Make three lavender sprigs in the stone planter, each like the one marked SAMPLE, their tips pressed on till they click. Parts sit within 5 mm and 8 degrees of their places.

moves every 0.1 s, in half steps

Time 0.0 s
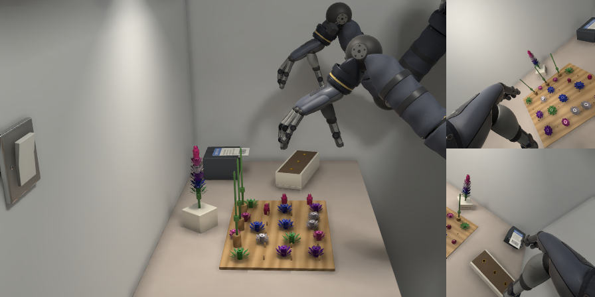C518 R551587675500600500402500517096t515488623i521606624m504606625r487607622l472604602e619601691 L540595557500600500598500483096t515512623i521394624m504394625r487393622l472396602e614594511

hold
R502504498
R507510492498502500500e510504506
R513518483495506503500e521510512
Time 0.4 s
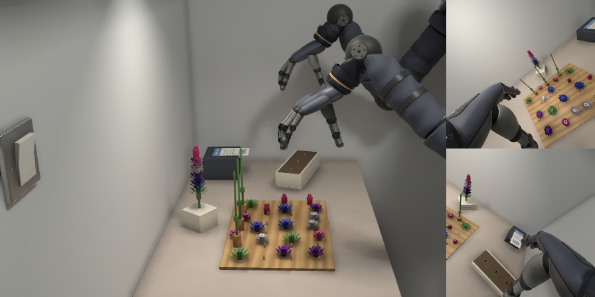C518 R551588674500600499402500519096t515488623i521606624m504606625r487607622l472604602e620602691 L540595557500600500598500483096t515512623i521394624m504394625r487393622l472396602e614594511

R519530475493510506500e534516515
R526542468491514506500e548522514
R533552462489518507500e561530499
R542562460485520507500e577538489
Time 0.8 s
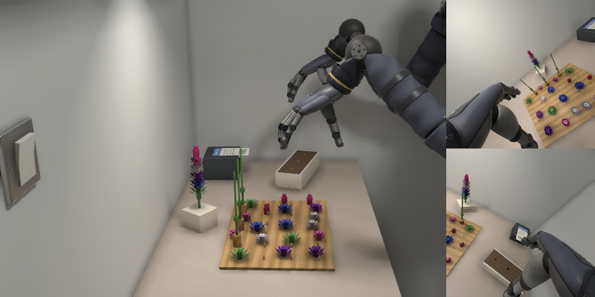C518 R557599666494599492405497530096t515488623i521606624m504606625r487607622l472604602e630607693 L540595557500600500598500483096t515512623i521394624m504394625r487393622l472396602e614593511

R549568461484522510500e592538490
R554570466484524512500e608534486
R559570472482526512500e620528479
R564570482482526510500
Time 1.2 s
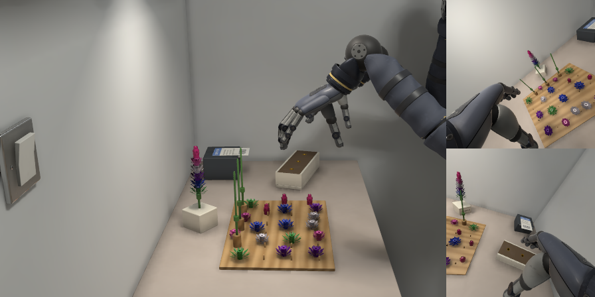C518 R569614659483597481413494548096t515488623i521606624m504606625r487607622l472604602e654614689 L540595557500600500598500483096t515512623i521394624m504394625r487393622l472396602e614594511

R565568490482526510500
R565566498482526512500
R565560508482524512500
R563552515484522510500
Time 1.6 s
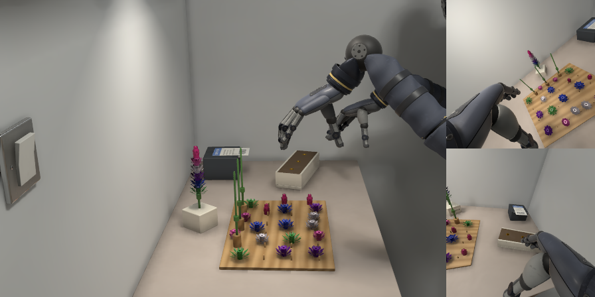C518 R581626659472592474423494563096t515488623i521606624m504606625r487607622l472604602e683613687 L540595557500600500598500483096t515512623i521394624m504394625r487393622l472396602e614594511

R557546518485520507500e599466505
R549538520489518507500e581464507
R541530520491516506500
R530522516493510504500
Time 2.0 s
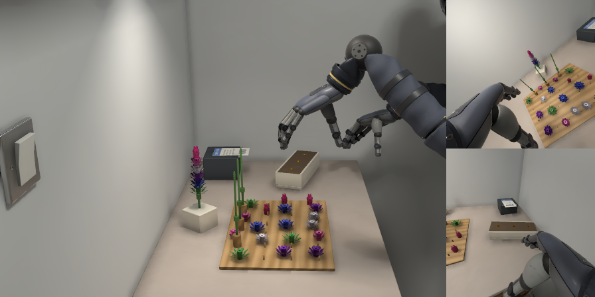C518 R593635663462587469433497574096t515488623i521606624m504606625r487607622l472604602e702605688 L540595557500600500598500483096t515512623i521394624m504394625r487393622l472396602e614593511

R519516510497506503500
R510508506498504502500
hold
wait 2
Lm500502500
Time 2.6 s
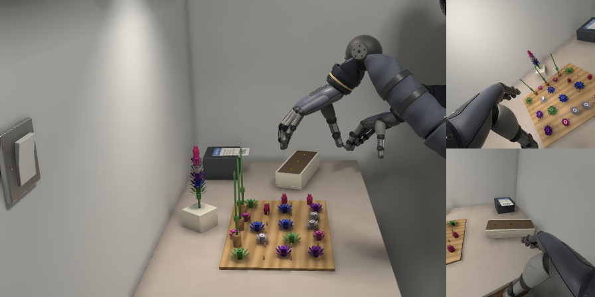C518 R595636664460586469435497576096t515488623i521606624m504606625r487607622l472604602e706603687 L540595557500600500598500483096t515512623i521394624m504394625r487393622l472396602e614594511

Li498500500m500519499r500511501l500502501
Li496500500m500544485r500542494l502524507
Li495500500m501554462r502563467l506554496
Lm502539457r503549448l507560468
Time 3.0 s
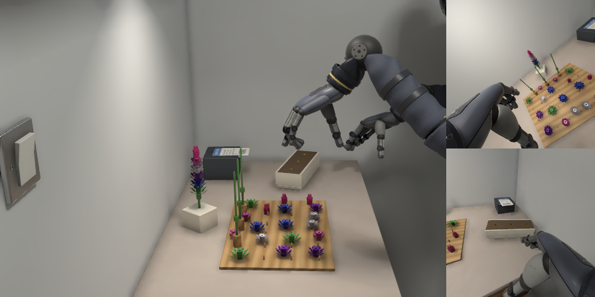C518 R595636664460586469435497576096t515488623i521606624m504606625r487607622l472604602e706603687 L540595557500600500598500483080t515512623i517394624m505441608r488440612l474425609e614594511

Li498500500m502516471r502521458l505536455
Ll501510466
Lm500501494
Lm500500495r500500498l500498495
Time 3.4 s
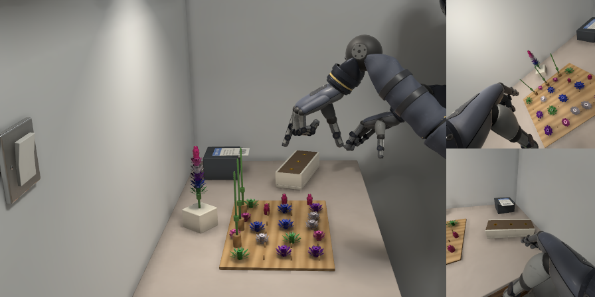C518 R595636664460586469435497576096t515488623i521606624m504606625r487607622l472604602e706603687 L540595557500600500598500483072t515512623i515395624m506456579r490461570l478462564e614594511

Lr500500498l500499497 B500500494
Lr500500498l501500498 B500500479
L500500502r500500498 B500500461
R501500504 B500500448
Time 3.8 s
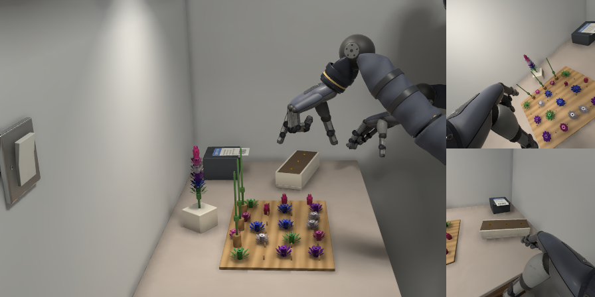C518 R598636668459587472439497579096t515488623i521606624m504606625r487607622l472604602e711603685 L537595564500600500597500477072t515512623i515394624m506456574r490461568l479461560e608594515

L499498504 B500500445
R502500502 Lr500499499 B500500451
L500500500 B500500466
R500500498 B500500485
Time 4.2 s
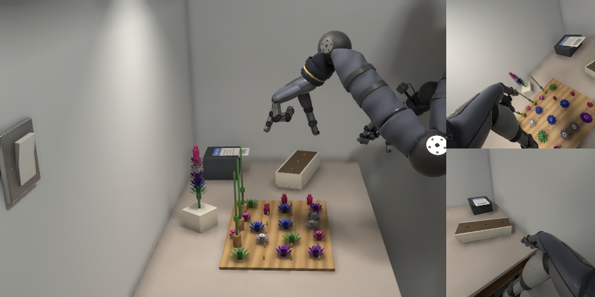C518 R607636679455586478451497587096t515488623i521606624m504606625r487607622l472604602e721603679 L531594585500600500593500463072t515512623i515394624m506456574r490460567l479461560e594593525

R497500497 L501500496
hold
hold
L500500500
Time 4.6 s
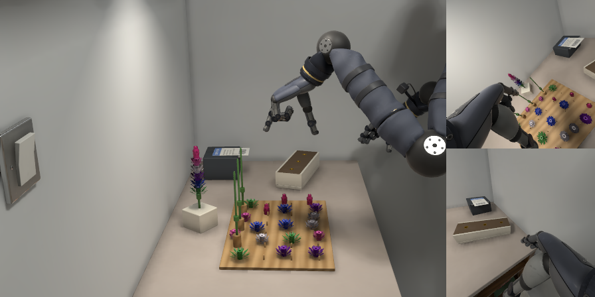C518 R607636678455586478452497587096t515488623i521606624m504606625r487607622l472604602e721603678 L531595585500600500593500463072t515512623i515394624m506456574r490460566l479461560e594593525

hold
hold
hold
Le494476475
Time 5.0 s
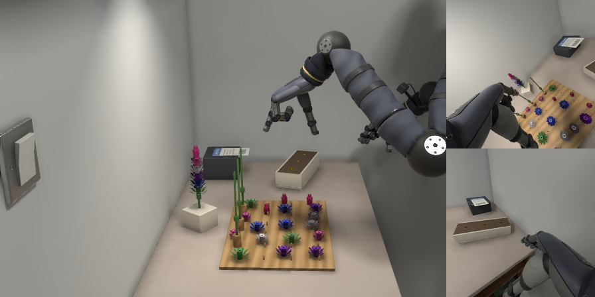C518 R607636678455586478452497587096t515488623i521606624m504606625r487607622l472604602e721603678 L531595585500600500593500463072t515512623i515394624m506456574r490460566l479461560e594593525

Le491452449
Le489440443
Le488436447
Le487434452
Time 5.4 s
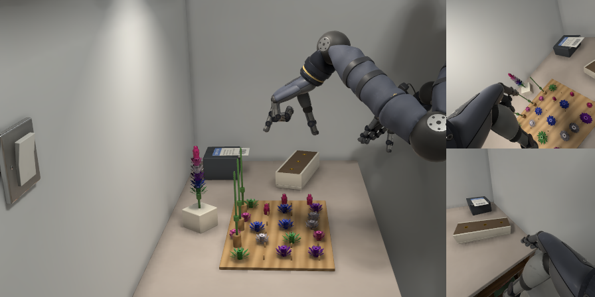C518 R607636678455586478452497587096t515488623i521606624m504606625r487607622l472604602e721603678 L531595585500600500593500463072t515512623i515394624m506456574r490460566l479461560e592581514

Le489434457
Le490436465
Le494452475
hold
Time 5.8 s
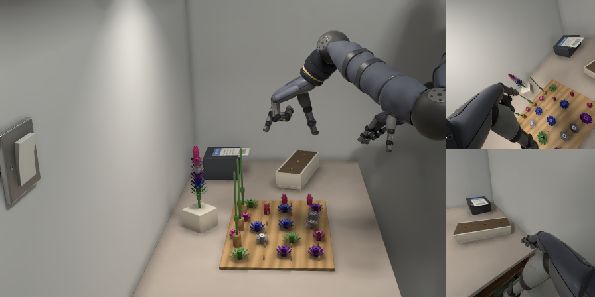C518 R607636678455586478452497587096t515488623i521606624m504606625r487607622l472604602e721603678 L531595585500600500593500463072t515512623i515394624m506456574r490460566l479461560e590568506

hold
hold
L485496489503502497500t500495501i500504501
L466494477509506494500t500488502i500511502
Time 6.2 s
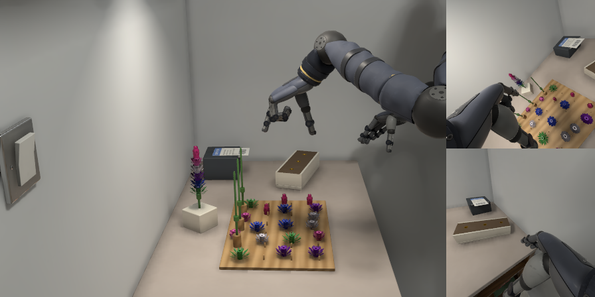C518 R607636679455586478452497587096t515488623i521606624m504606625r487607622l472604602e721603678 L530594584501600501593500462070t515511623i515396624m506456574r490460566l479461560e590567506

L442506460517510492500t500487501i500513501
L422522446524512489500t500488500i500513500
L413532439526512488500t500490500i500511500
L413538441526512488500t500489500i500512500
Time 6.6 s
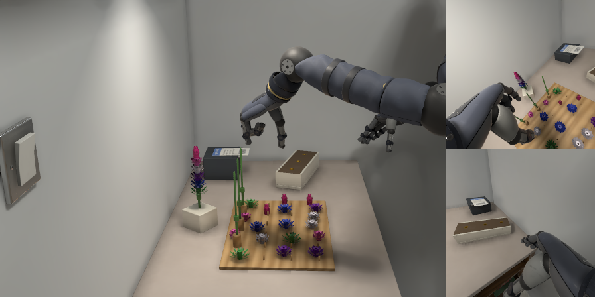C518 R607636678455586478452497587096t515488623i521606624m504606625r487607622l472604602e721603678 L513599572512598518588498453043t515493625i515415625m506456574r490460566l479461560e591566504

L418542444524512489500t500487500i500512500
L423546447522512489500t500490500i500512500
L435562455520512489500t500491500i500512500
L449578464517510492500t500492500i500505500
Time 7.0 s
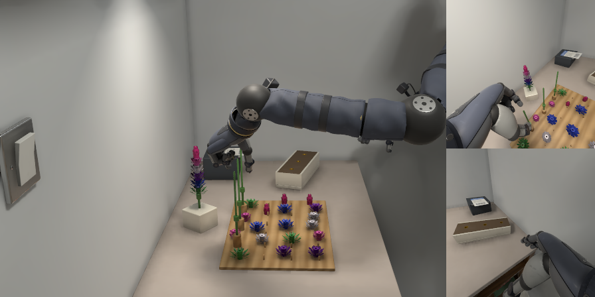C518 R607636678455586478452497587096t515488623i521606624m504606625r487607622l472604602e721603678 L498611562523591533583499445022t515480625i515430626m506456574r490460566l479461560e584573514

L466592475t500491500i500505500
L480598484502500500500t500494498i500509498m500500499r500500499l500500499
L490596492t500498500i500503500m499500500l500499500
L497586497t500494499i500506499m500500499
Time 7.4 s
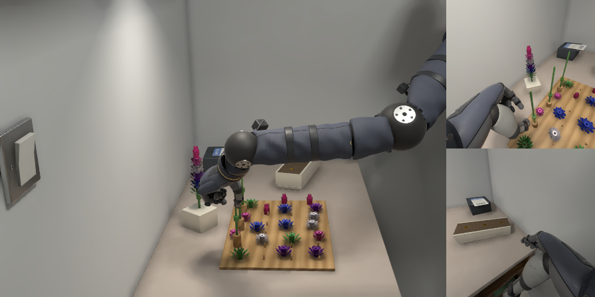C518 R607636678455586478452497587096t515488623i521606624m504606625r487607622l472604602e721603678 L493631560524590536583500444012t515473624i516436625m506456574r490460566l479461559e579579525

L500562498t501485496i502512496m500500497r500500497l500499498
L500536500t500500501i500498500m500500501r500500501l500501500
L500516500t500506502i499493502r500500501l500501501
L500504500498500500500t499508502m500500502
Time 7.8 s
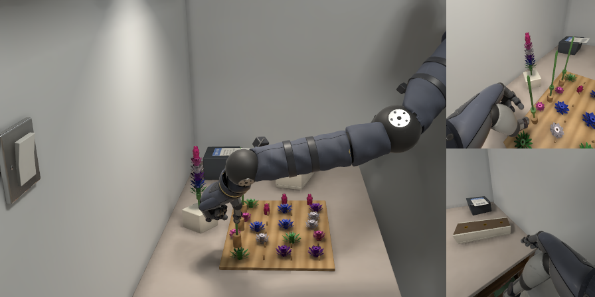C518 R607636678455586478452497587096t515488623i521606624m504606625r487607622l472604602e721603678 L493639560524590535583500444010t515471625i516436625m506456574r490460566l478461560e578581529

hold
hold
L506506509
L512512518
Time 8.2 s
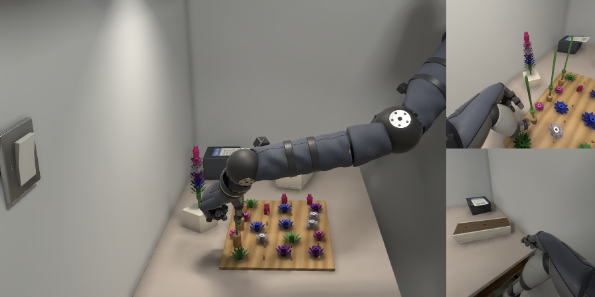C518 R607636678455586478452497587096t515488623i521606624m504606625r487607622l472604602e721603678 L494640561524591535583500444012t515472624i515435626m506456574r490460566l478461560e578582528

L515510521
L512506518
L509502512
L506502509
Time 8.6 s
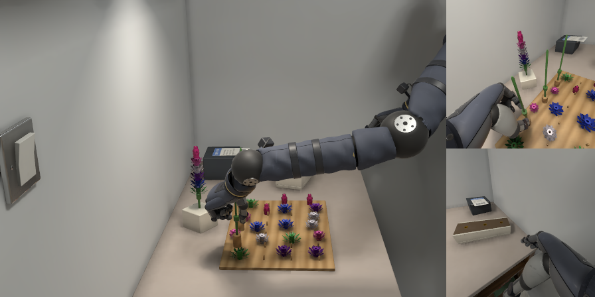C518 R607636678455586478452497587096t515488623i521606624m504606625r487607622l472604602e721603678 L497641564524591535583500444012t515472624i515435626m506456574r490460566l478461560e581584528

hold
hold
Lt500495500i500505500
Lt500494500
Lt500494500i500506500
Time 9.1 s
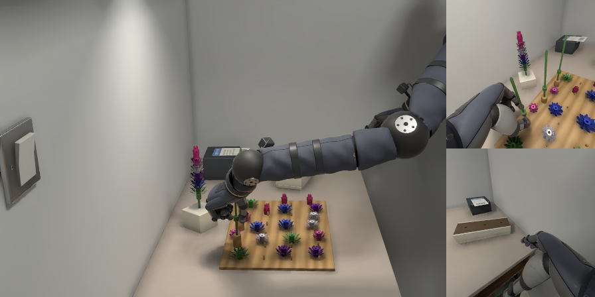C518 R607636678455586478452497587096t515488623i521606624m504606625r487607622l472604602e721603678 L497641565524591535583500444007t515469624i515438626m506457574r490460566l478461560e581584527

Lt500495500i501506500
Lt500496500i501506500
Lt500498499i500504499
Lt501492497i501508497m500500498r500500498l501499498
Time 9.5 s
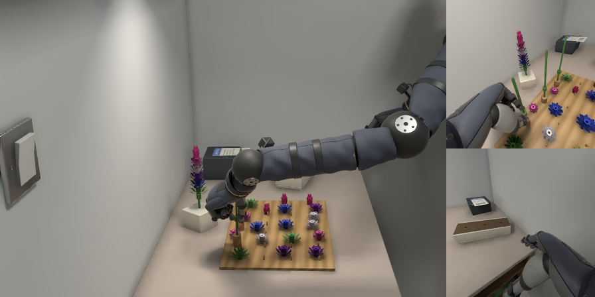C518 R607636678455586478452497587096t515488623i521606624m504606625r487607622l472604602e721603678 L497641565524591535583500444002t515466625i516442626m506457574r490460566l478461560e581584527

Lt501487495i502513495m500500497r500500497
Lt501485495i502513495m500500497r500500497l501500497
Lt501485495i502514494m500500497r500500497l501500497
Lm500500497r500500497
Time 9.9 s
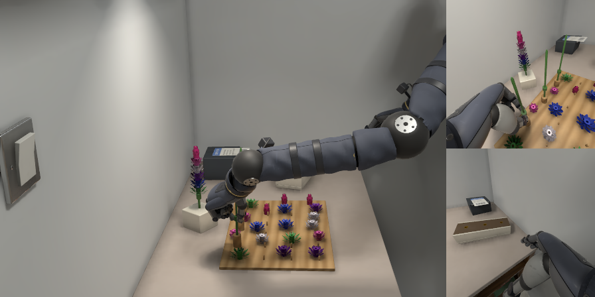C518 R607636678455586478452497587096t515488623i521606624m504606625r487607622l472604602e721603678 L497641565524591535583500444001t515465624i516443625m506456571r490460563l479461556e581584527

Lt502485495i502514495m500500497r500500497l500500498
Lm500500497r500500497l500500498
L500494500
L500474500m500500497r500499497l500499498
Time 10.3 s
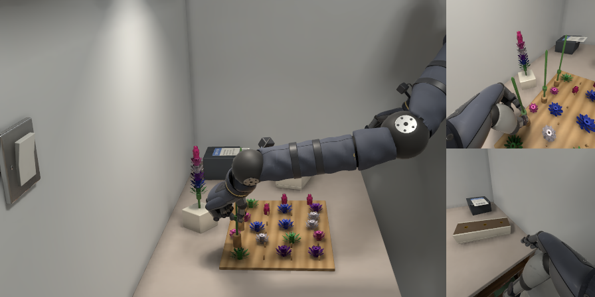C518 R607636678455586478452497587096t515488623i521606624m504606625r487607622l472604602e721603678 L497640565524591535583500444001t515465624i516443626m506456567r490460559l479460554e581584527

L502450502
L518434516m500500497l500499498
L534430535
L555452555502502500500m500499498r499499499l500499499e534492458
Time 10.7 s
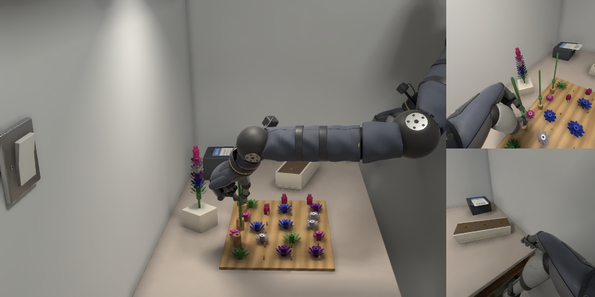C518 R607636678455586478452497587096t515488623i521606624m504606625r487607622l472604602e721603678 L500628568523591535583500444001t515465624i516443626m506456564r490459557l478459552e585582520

L569478571
L577492577
L577494577500502500500r500498499
L575492578
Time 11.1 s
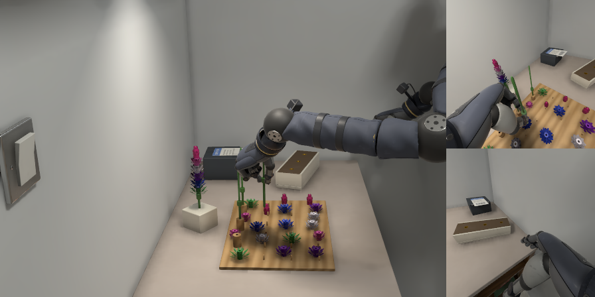C518 R607636678455586478452497587096t515488623i521606624m504606625r487607622l472604602e721603678 L516624584523591534582500443001t515465624i516443626m506455563r490458556l478458551e593582514

L575492580502502498500
L571492580502502498500
L570494583
L565494588500502500500
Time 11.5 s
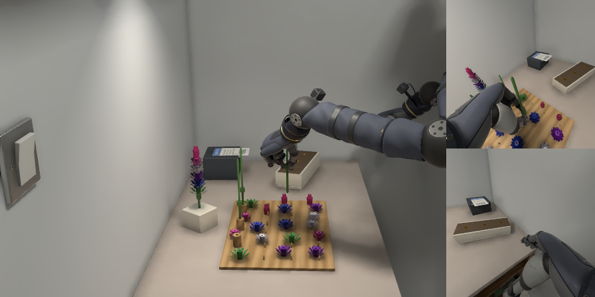C518 R607636678455586478452497587096t515488623i521606624m504606625r487607622l472604602e721603678 L532623602525591534582500442001t515465624i516443626m506455563r490457556l478458551e596585514

L559494591
L552494595502502500500
L546496596
L539498600500502500500
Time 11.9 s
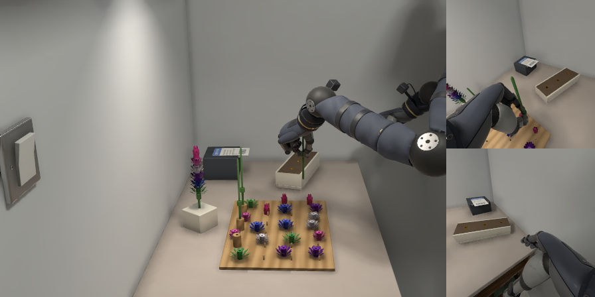C518 R607636678455586478452497587096t515488623i521606624m504606625r487607622l472604602e721603678 L544622623525590535581500441001t515465624i516443626m506455563r490457556l478458551e595594525

L533498603
L525498605500502500500
L520500606
L514500608500502500500
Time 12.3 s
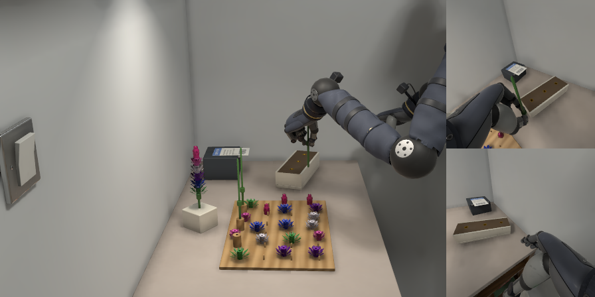C518 R607636678455586478452497587096t515488623i521606624m504606625r487607622l472604602e721603678 L550621646526590534580500440001t515465624i516443626m506455563r490457556l478458551e591601545

L509502607
L507502607500502502500
L505502607
L503502608e472482588
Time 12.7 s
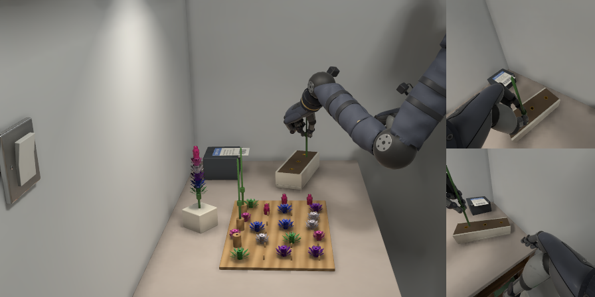C518 R607636678455586478452497587096t515488623i521606624m504606625r487607622l472604602e721603678 L552622670526591533579500439001t515465624i516443626m506455563r490457556l478458551e588603567

L503502606500502500500e472474584
L503504598e488480585
L505508585e500484576
L502516555
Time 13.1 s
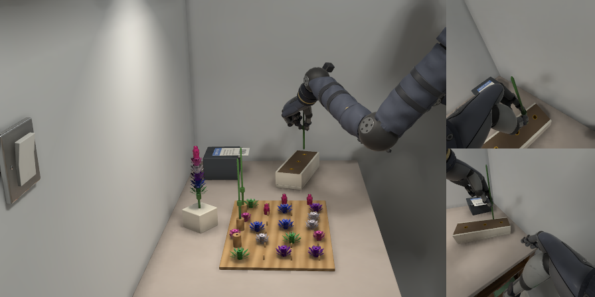C518 R607636679455586478452497587096t515488623i521606624m504606625r487607622l472604602e721603678 L553623691527591532578499438001t515465624i516443626m506455563r490457556l478458551e584598585

L501522522
L498516502
hold
hold
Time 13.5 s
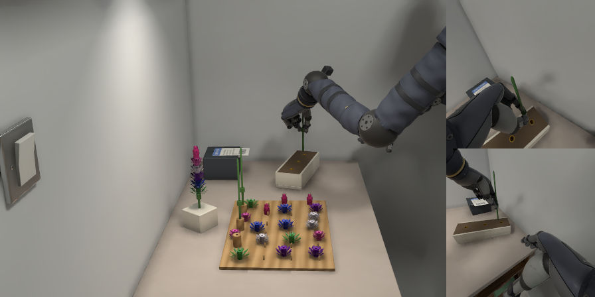C518 R607636678455586478452497587096t515488623i521606624m504606625r487607622l472604602e721603678 L553626694526591533579500438001t515465624i516443626m506455563r490457556l478458551e585598588

hold
L503502505
L507506511502500502500
L507510513
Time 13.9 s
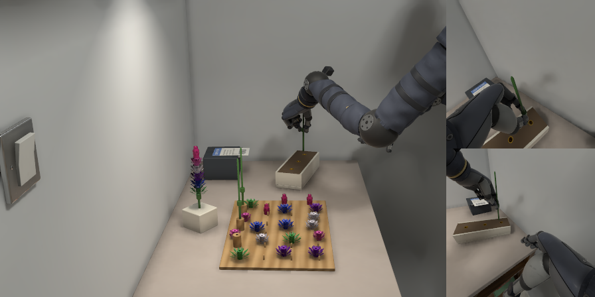C518 R607636678455586478452497587096t515488623i521606624m504606625r487607622l472604602e721603678 L554626695526591533579500438001t515465624i516443626m506455563r490457556l478458551e586598589

L507512511t503486496
L504514507500500502500
L502514502
L500512500
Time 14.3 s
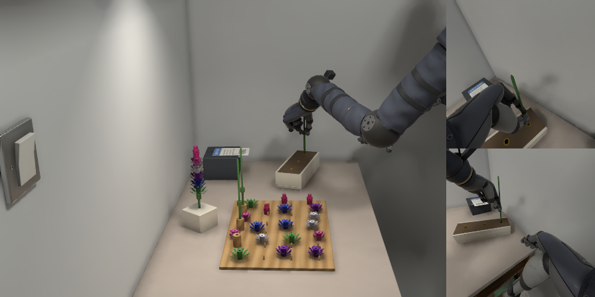C518 R607636679455586478452497587096t515488623i521606624m504606625r487607622l472604602e721603678 L555630697525591534578502438001t517465624i516443626m506455563r490457556l478458551e587599590

L500510500
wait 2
L500500500
hold
L500502500t500486495
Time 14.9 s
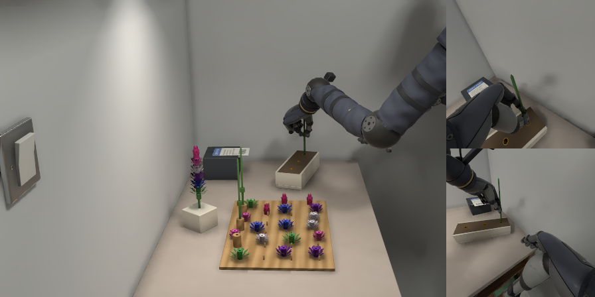C518 R607636678455586478452497587096t515488623i521606624m504606625r487607622l472604602e721603678 L555631697525591534578502438001t517465624i516443626m506455563r490457556l478458551e587599590

L500510500
L500518500
L500524500
L502528500
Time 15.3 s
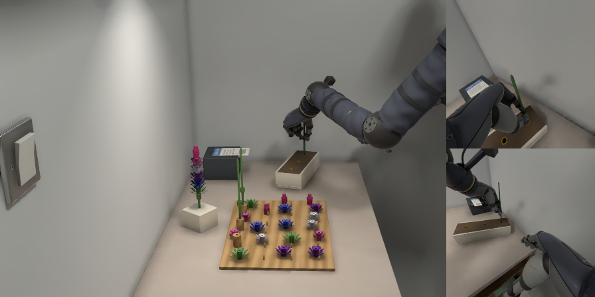C518 R607636678455586478452497587096t515488623i521606624m504606625r487607622l472604602e721603678 L555635697525591534578502438001t516465624i516443626m506455563r490457556l478458551e588600590

L500526500
L500520500
L500514500
L500508498t500490497i502511496
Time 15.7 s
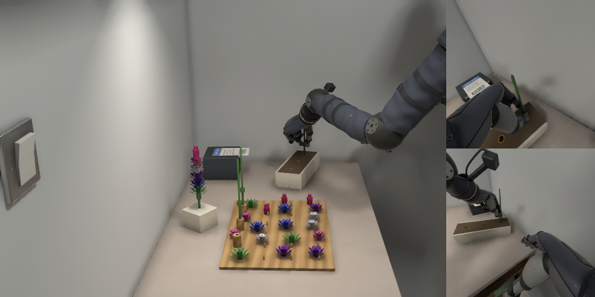C518 R607636678455586478452497587096t515488623i521606624m504606625r487607622l472604602e721603678 L555639698525591534578502438001t516465624i516443626m506455563r490457556l478458551e589600590

L500504498t500496499i501504499
Lt500501500i500499500
Lt500502500i500498500
Lt500503500i499497500
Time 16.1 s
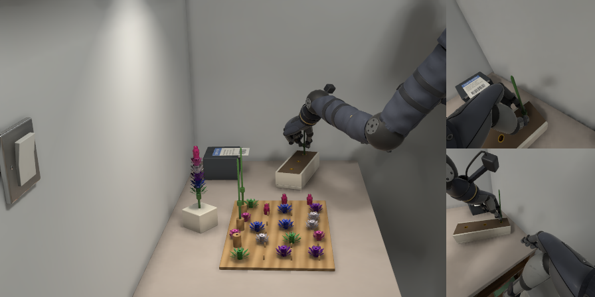C518 R607636678455586478452497587096t515488623i521606624m504606625r487607622l472604602e721603678 L555640697525591534578502438005t516467624i516440626m506455563r490457556l478458551e590600590

Lt500504500i499496500
Lt500505500i499494500m500502503r500502504l501502502
Lt500503500m500501503l501502506
Lt499501500i500498500m500501507r500502507l500501504
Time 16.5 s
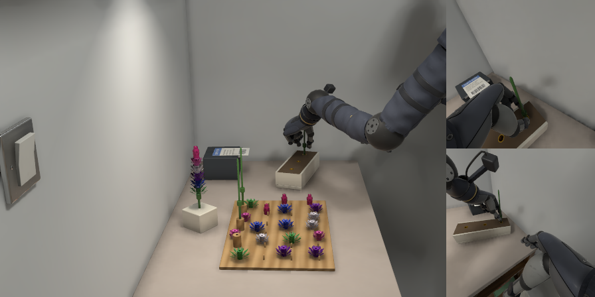C518 R607636678455586478452497587096t515488623i521606624m504606625r487607622l472604602e721603678 L555640697525591534578502438011t516472624i515435626m507456566r490459560l479460555e590600590

Lm500499505l500501502
Lm500500503r500500504l500500502
Lm500500502r500500502
Lm500500502r500500502
Lm500500502r500500502l500500502
Lm500500502
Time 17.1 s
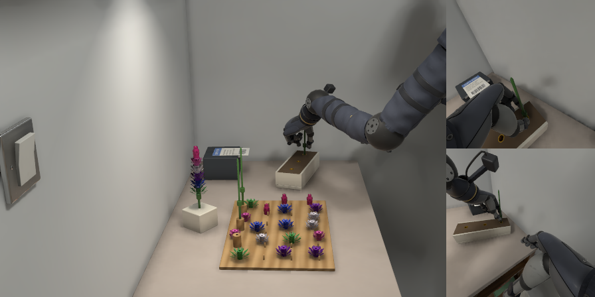C518 R607636678455586478452497587096t515488623i521606624m504606625r487607622l472604602e721603678 L554640697525591534579502438011t515472624i515434626m507456572r490460566l478461558e590600590

L500496500t500503500i500497500m499500502
L500476500t500512500i500489500l501500501
L500450498t500515500i500485500m500500501
L500422498m500500501
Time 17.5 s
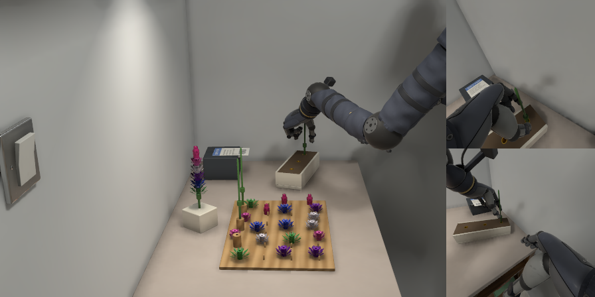C518 R607636679455586478452497587096t515488623i521606624m504606625r487607622l472604602e721603678 L554632697525591534579502438030t515484625i515422626m506456574r490460566l479461560e589600589

L497404497
L495398487e467476497
L494406473
L487438441
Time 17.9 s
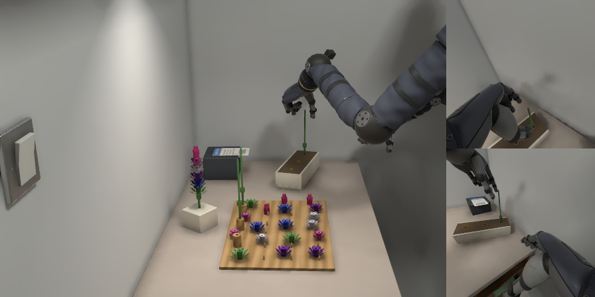C518 R607636679455586478452497587096t515488623i521606624m504606625r487607622l472604602e721603678 L554613694525591534579502438034t515487625i515419626m506456574r490460566l479461560e582596588

L483474414500500498500e475498424
L482504400e483504405
L481516398
L482524400
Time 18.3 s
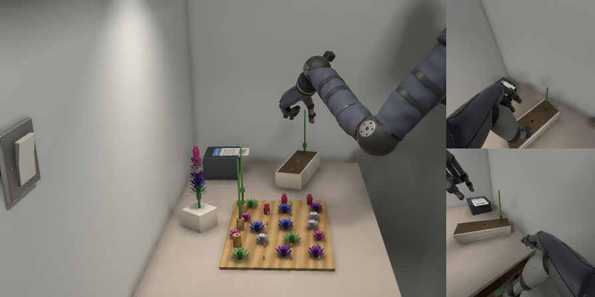C518 R607636678455586478452497587096t515488623i521606624m504606625r487607622l472604602e721603679 L549612671525591534579502439034t515487625i515419626m506456574r490460566l479461560e580597570

L482524400
L482524400
L480524400
L480524400
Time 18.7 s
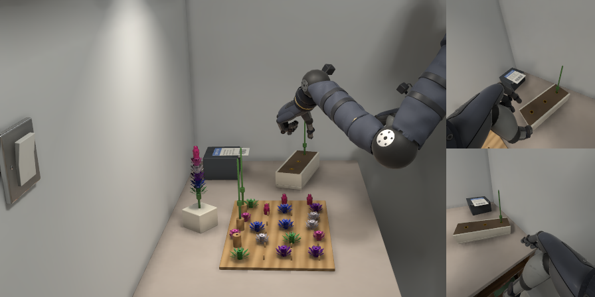C518 R607636678455586478452497587096t515488623i521606624m504606625r487607622l472604602e721603679 L545617649525591534579502438034t515487625i515419626m506456574r490460566l479461560e583597549

L482526400
L482528400
L482528400
L482528402500500498500
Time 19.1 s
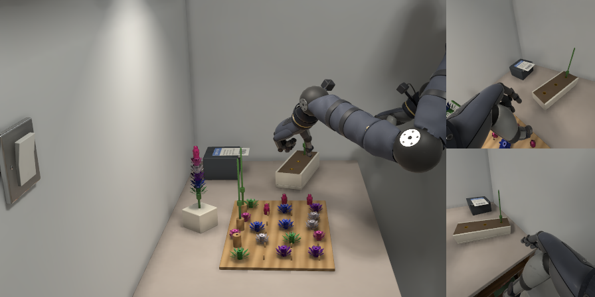C518 R607636678455586478452497587096t515488623i521606624m504606625r487607622l472604602e721603679 L541624626525591534579501438034t515487625i515419626m506456574r490460566l479461560e589592529

L480528402
L480530402
L482532402
L482532402
